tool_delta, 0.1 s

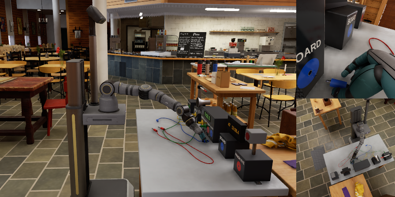R 341 571 1388, 57 82 4, 6 0 -100, 14, tips 13 21 104, 13 58 105, 5 36 62. Base. Camera 588, 0 23 97, 100 -2 0

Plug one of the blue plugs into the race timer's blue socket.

R497500504500500500500t500500500i500500500m500501499 B500500500
